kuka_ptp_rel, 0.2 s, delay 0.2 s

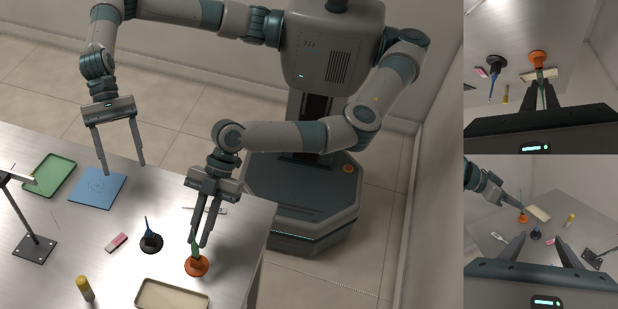R joints -45 112 51 93 -57 42 -23, 716 -429 181, 66 46 -59, 57 -82 0, 77. L joints 94 -13 -78 52 -131 76 -123, 828 -209 108, 69 -11 -72, 16 99 1, 18. Torso joints 534. Camera 1351 -3 1081, -63 -15 -76, -25 97 1

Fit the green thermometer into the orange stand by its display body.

L: PTP_REL {A1 -0.33, A2 0.04, A3 -0.29, A4 0.07, A5 -0.17, A6 -0.29, A7 0.22}
L: GRIP(0.1)
